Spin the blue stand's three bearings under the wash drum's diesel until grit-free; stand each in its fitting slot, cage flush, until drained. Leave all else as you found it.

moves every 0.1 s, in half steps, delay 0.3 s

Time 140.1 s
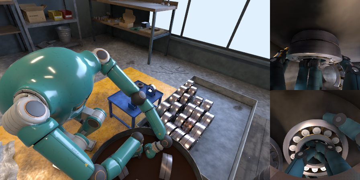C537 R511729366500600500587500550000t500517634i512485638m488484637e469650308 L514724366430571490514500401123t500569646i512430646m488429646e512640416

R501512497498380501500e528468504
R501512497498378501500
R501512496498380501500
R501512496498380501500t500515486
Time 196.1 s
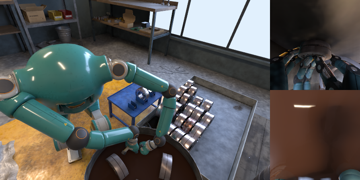C537 R506725373500600500438501579000t500491644i512508646m488509646e447634339 L505727372430571495507500400071t500544645i512455646m488458647e557625417

R497512501500590500500t500481506i500514505m500519505
R497512501500566500500i500515505
Rt500480506
R498512499499508502500t500479506i500516505
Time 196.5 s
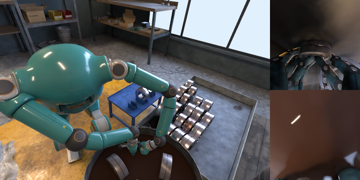C537 R506725373500600500493500600001t500491644i512509646m488510646e445637339 L505727372430571495507500400071t500544645i512455646m488458647e557625417

Rt500478506
Ri500517505
R498512499500502500500t500477506m500520505
R498512499500536500500i500518505
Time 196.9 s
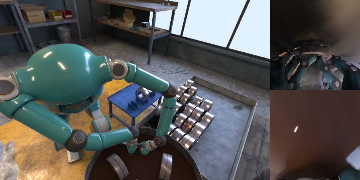C537 R506725373500600500513500599001t500491644i512508646m488510646e445638339 L506727372430571495507500400071t500544645i512455646m488458647e557625417

R498512499500586500500i500519505e496508511
R498512499500614500500t500476506e495510513
R498512499501620503500e493516517
R498512499502622501500t500475506i500520505m500521505e491520516
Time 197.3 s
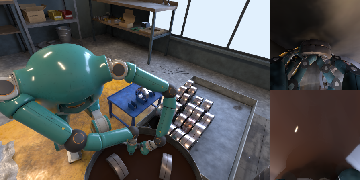C537 R505725373501600500531499595001t500491644i512509646m488510646e444638339 L506727372430571496506500400071t500544645i512455646m488458647e557625417

R499512497500620500500e489518515
R499512497499552502500t500474506i500521505
R498512496499456502500 Lt500453483i500541490m500534490
R496512495499398502500t500473506i500521505 Lt500453483i500543490m500531491
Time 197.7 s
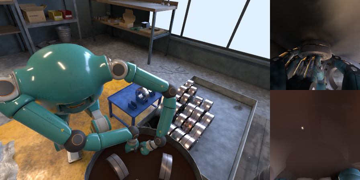C537 R505724373501600501593499536001t500491644i512509646m488510646e442641341 L506727372429571495507500400069t500543645i512455646m488460647e557624417

R497512498497380501500
R496514502496376500500t500471507
R494514506496376500500t500470508i500515503e513486505
R493514508495376501500t500469508i500514502m500516504e513486505
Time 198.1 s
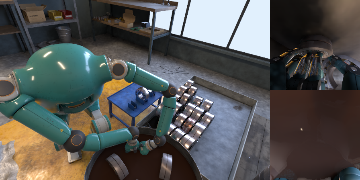C537 R506724372500600502577499564003t500493643i512514648m488513647e443640339 L505726372430571494508499400062t500542645i512456647m488470645e557624418

R492516507496374502500e510490506
R490516508497374501500t500468508i500512502m500515503e508492507
R489516507497374501500t500468508i500512502m500514502e505492507
R487516502496376502500i500513502m500514501e506496506
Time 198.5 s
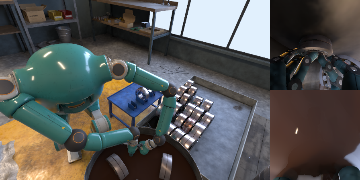C537 R507724372501600501499499600005t500493643i512515648m488514649e446636338 L504726372429570494508500400062t500542645i512455647m488470645e557624418

R489518498497376505500t500470507i500515503m500515502e507498508
R491518495498442508500i500518505 Li500544488m500530489
R492518490499540509500t500476504i500518505
R492520490500598507500t500478503i500518505m500520505
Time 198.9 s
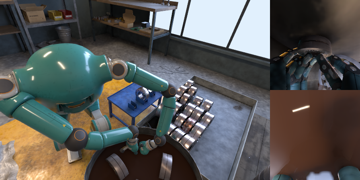C537 R506724374504600500422503562006t500486646i512508645m488509646e447633337 L505726372427568493510501401062t500540645i512454647m488469647e556625418

R493520489501618505500t500480503i500519506m500520505
R492522490501622503500t500482503m500519505e490518508
R491522495500624504500t500484504i500518506m500515504e492516514
R491522495500624504500t500503500i500503502m500500499e491520516
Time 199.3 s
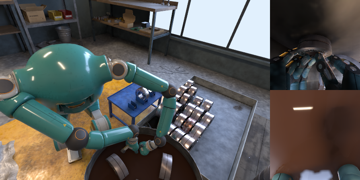C537 R506723373502600501454500589009t500485646i512509645m488512647e446635338 L505726372428570496506500400062t500541645i512455647m488469645e557625417

R492522493500628504500t500511496i500496499m500492497e492522518
R495524493499632509500t500513495i500492498m500488495e494518534
R496518502500630512500t500495502i500500501m500501500e501516542
R496506502500628507500t500489505i500504502e497514529
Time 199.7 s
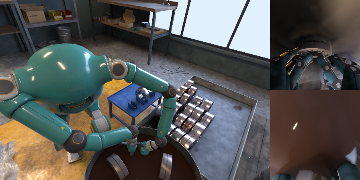C537 R506723373505600502526497597006t500489645i512511646m488512647e443638336 L505726372426567498502499400063t500541645i512454647m488468646e556626417

R496504502500622504500t500484506i500507502 Lt500457482i500545488m500528490
R496506500498552503500t500483507m500502501
R496506495498456503500t500482507i500505501
R493506496497398505500t500479508i500505501 Lt500458482i500545487m500524490
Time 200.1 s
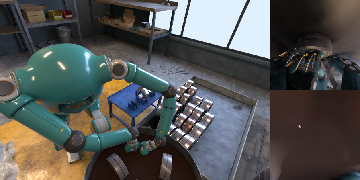C537 R506725373502600501593498536000t500498641i512508646m488510646e442642341 L505726372428569496506501400057t500537645i512454647m488472645e556625417

R493504500495380504500t500474510e516482500 Lt500457481i500543486m500517493
R492504507493376505500t500468511 Li500541487m500508499
R488502512491374504500t500463512m500502500 Lt500457480i500539486m500507499
R486502513488370505500t500460512 Li500539486m500509498
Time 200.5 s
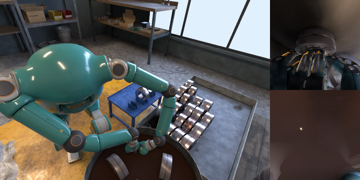C537 R507726372502600503577496564000t500504638i512512647m488510647e443640339 L503726373428569493508498400037t500533644i512464647m488494637e556625419

R482506511491366504500t500459510i500504499 Lm500515495
R480512511493362505500t500458509i500504498m500506501e510486503
R476516509493360505500t500457509i500501498m500512502e511488502 Lt500459481m500513496
R478518506492354507500t500459508m500516502e510490511
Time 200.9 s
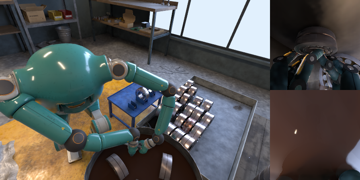C537 R508724372502600502494498600000t500499641i512513648m488502645e445636339 L502726373428569490514500401035t500530643i512465647m488491639e556625420

R480522495487354511500i500510502m500518502e511492525 Lt500456479i500546483m500517493
R485526489488428512500i500513504m500523505e506500529 Lt500461480i500535485m500522490
R492522490495530513500t500485500i500512504m500528507e503510534 L496500502511524485500t500475487i500520492m500526488
R493522489497592512500t500491500i500511504m500529508e498516531 Lt500483492m500527487
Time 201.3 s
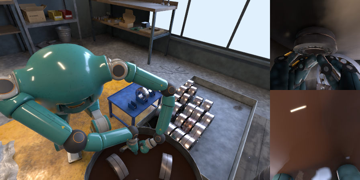C537 R506723374506600503418503557011t500472650i512505643m488496640e446633335 L506726372427567487515497401006t500510638i512490641m488486643e556626421

R494524483500614512500t500497499m500529508e497520529 Lt500485494i500517492m500533486
R493526477503628511500t500503499m500527508e492522521 Lm500541484
R491528476503640511500t500506499i500504502m500528509e489524519 Lt500482491
R484532479503648511500t500506498i500503502m500531509e487526518 Li500512493
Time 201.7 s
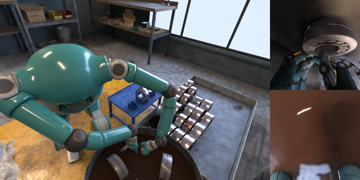C537 R506723376505600501440502580027t500466650i512514646m488505642e447634337 L506726372429570499501500400003t500503635i512496640m488471645e556625415

R484532479503656511500t500503498i500503502m500529507 L513502494501460494500t500478486i500510494m500539486
R485530482503668515500t500497500i500503502m500526506 Lt500471480i500509496m500537488
R498526496503646515500t500483507m500523505 Lt500473480i500510495m500534485
R499524497499590513500t500478510i500513505m500517503 L499500495t500474482i500511495m500532485
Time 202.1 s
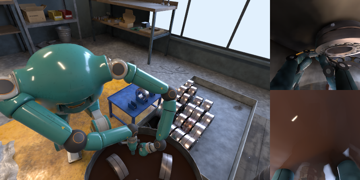C537 R506723373506600501527497596000t500497640i512507645m488513647e443637335 L505726373426567504492497400000t500508641i512502638m488483644e555627414

Rt500474512i500514505m500509501 Lt500474482i500511495
Rt500471512i500517505m500500499 Lt500474482i500512495m500527487
R500502500500500500500t500469512i500519504m500494498 L500502500500500500500i500512494m500528486
Rt500467512i500520504m500491497 Lt500473481i500513493m500528485
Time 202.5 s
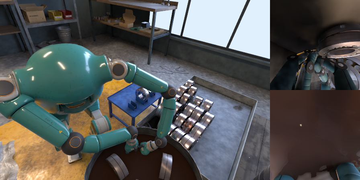C537 R506723373504600501577496563000t500501637i512504645m488531652e442640337 L505727373428569497502498400000t500505640i512503638m488491643e556626417

Rt500466511i500520504m500490497 Lt500472480m500526486
Rt500465511i500521504m500490497 Li500513493m500524487
Rt500463511i500522505m500490498
Rt500462510i500524504m500491498
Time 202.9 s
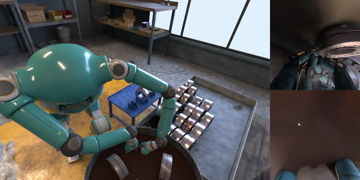C537 R506722373506600502577494564000t500498640i512505645m488523649e442640336 L505727373427568496501496400000t500505640i512504639m488496642e556626418

Rt500461510i500525504m500493498 Li500513492
Rt500460510i500526504m500497499
Rt500458510i500527504
Rt500457509i500528504 Lt500471479
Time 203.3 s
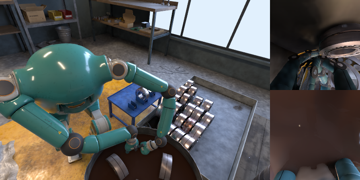C537 R506722373506600502577494563000t500497641i512505646m488512647e442640336 L505727373427568496502496400000t500505641i512504639m488496642e556626418

Rt500456509i500529504
Rt500455509i500530504
Ri500531504m500500501
Ri500532504
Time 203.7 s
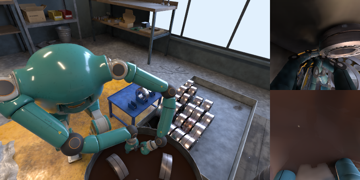C537 R506722373506600502577494563000t500496641i512506645m488511646e442640336 L506727373427568496502496400000t500506641i512504639m488496642e556626418

Ri500532504
Ri500533504
Ri500534504
Ri500535504
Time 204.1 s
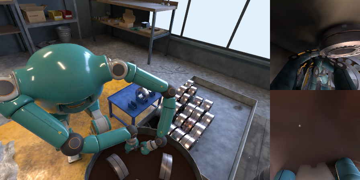C537 R506722373506600502577494563000t500495641i512506645m488511647e442640336 L506727373427568496502496400000t500506642i512505639m488496642e556626418

Lt500470478
Ri500536504
Ri500536504m500500499
Ri500537504 Lm500525486
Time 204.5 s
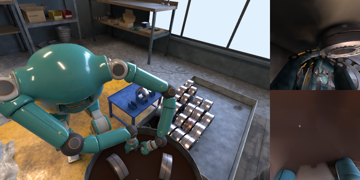C537 R506722373506600502577494563000t500495641i512507645m488511647e442640336 L506727373427568496502496400000t500506642i512505639m488496642e556626418

Ri500538504
hold
Ri500539504m500499500
hold
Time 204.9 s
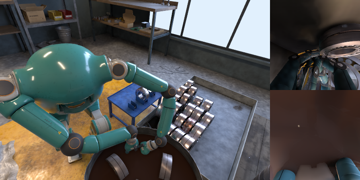C537 R506722373506600502577494563000t500495641i512508646m488511646e442640336 L506727373427568496502496400000t500506642i512505639m488496642e556626418

Ri500540504
hold
Ri500541504
hold
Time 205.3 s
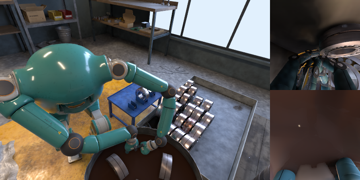C537 R506722373505600502577494563000t500495641i512508646m488511647e442640336 L506727373427568496502496400000t500506642i512505639m488496642e556626418

hold
hold
hold
hold
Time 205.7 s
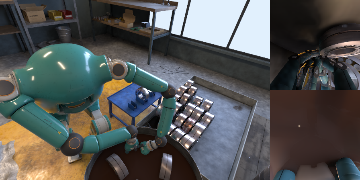C537 R506722373505600502577494563000t500495641i512509646m488511647e442640336 L506727373427568496502496400000t500506642i512505639m488496642e556626418

hold
hold
Rm500498499
Ri500540503
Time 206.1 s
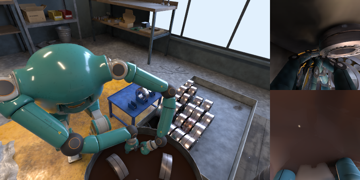C537 R506722373505600502577494563000t500495641i512509647m488511647e442640336 L506727373427569496502496400000t500506642i512505639m488496642e556626418

hold
Rm500499500
hold
hold
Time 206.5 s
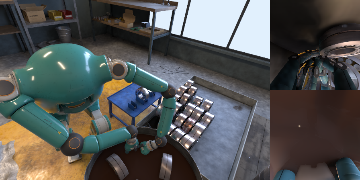C537 R506722373505600502577494563000t500495641i512509646m488511646e442640336 L506727373427569496502496400000t500506642i512505639m488496642e556626418

hold
hold
hold
hold
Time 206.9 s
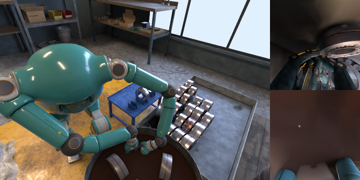C537 R506722373505600502577494563000t500495641i512509646m488511647e442640336 L506727373427568496502496400000t500506642i512505639m488496642e556626418

hold
hold
hold
hold
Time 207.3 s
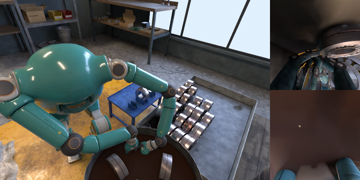C537 R506722373505600502577494563000t500495641i512509647m488511647e442640336 L506727373427569496502496400000t500506642i512505639m488496642e556626418

R498506499 L499500497t500474482i500508495m500520490
R498500499 L499496497t500499499i500484507m500495503
R500494500 L499492497t500536506i500457511m500460507
R503486506t500489501i500528501m500493498 L496488495t500549506i500442507m500450505
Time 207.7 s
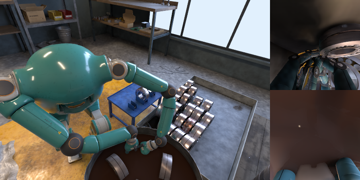C537 R506721373505600502577495563000t500494641i512510647m488511647e442640335 L506727373427569496502496400000t500506642i512504639m488496642e556626418

R505480507t500524498i500518500m500492498 L492488493t500554502i500443501m500452500
R507476504t500532496i500506500m500498500 L492490493t500547494i500455493m500461493
R507474504t500529495i500499500m500501500 L495490497t500534491i500469492m500473493
R505472503i500493500 L494488499t500522492i500481493m500483494
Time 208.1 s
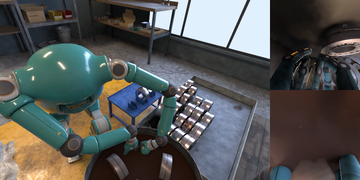C537 R505720372504600501577496563052t500454651i512536651m488511647e442640334 L506724373427569496502497400059t500536648i512462649m488459649e557624418

R503470502i500489499 L494486499t500510495i500492496m500493497
R502470501i500486498 L496486500t500501499i500500499m500500499
R501474503500496500500i500486497 L500486500t500495502i500506502m500505502
R499478502499492502500i500486497 L504488498501498498500t500492503i500509503m500509503
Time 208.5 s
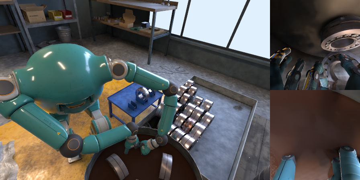C537 R506713373504600501578496563017t500487646i512531650m488511646e443638332 L506721372428569496503497400126t500578639i512424641m488426641e558621419

R498486499499484502500i500489498 L508492491502492497500t500490505i500513505m500513505
R496492500499476502500 L513496486503488495500t500489504i500513504m500512504
R494496499500470504500 L516498484502488492500t500489504
R491498499500466504500 L519500483503486490500t500490503i500506502
